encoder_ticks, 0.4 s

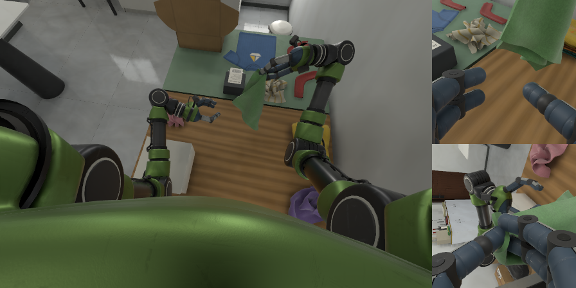R joints 10 30 89 115 -110 114, 550 -89 411, -18 87 -47, 31 -40 -86, 0, tips 0 -5 144, 12 3 146, -12 5 147. L joints 10 -1 107 76 -114 25, 497 77 220, 49 -77 -41, -84 -54 0, 34, tips 0 27 146, 12 -25 147, -12 -25 147. Torso joints 672. Base. Camera 89 8 871, 35 5 -93, 15 -99 0
2158,2384,3059,3362,798,3346,0,0,-5,144,12,3,146,-12,5,147,2164,2035,3261,2916,754,2335,34,0,27,146,12,-25,147,-12,-25,147,672,0,0,2048

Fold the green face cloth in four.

2157,2385,3058,3362,798,3346,0,0,25,125,12,-20,132,-12,-21,131,2153,2044,3247,2921,768,2334,34,0,26,146,12,-25,147,-12,-25,147,672,0,0,2048
